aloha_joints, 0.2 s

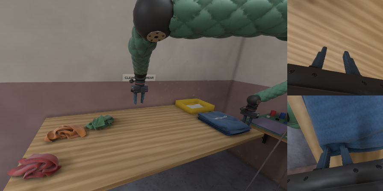R joints 52 61 -101 124 46 -66 -16, 449 -280 58, 0 0 -100, 100 0 0, 26. L joints 78 73 -101 95 84 -68 34, 703 601 235, 0 0 -100, 17 -99 0, 44. Torso joints 935. Base. Camera -75 928 531, 87 -40 -28, -40 -91 7
[1.368, 1.277, -1.767, 1.664, 1.460, -1.183, 0.589, 0.40, 0.899, 1.073, -1.770, 2.157, 0.800, -1.148, -0.281, 0.23, 0.935, 0.000, 0.000, 0.000]

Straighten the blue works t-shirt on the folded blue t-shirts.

[1.368, 1.277, -1.767, 1.665, 1.460, -1.184, 0.589, 0.40, 0.910, 1.085, -1.763, 2.179, 0.814, -1.165, -0.283, 0.26, 0.934, 0.000, 0.000, 0.000]
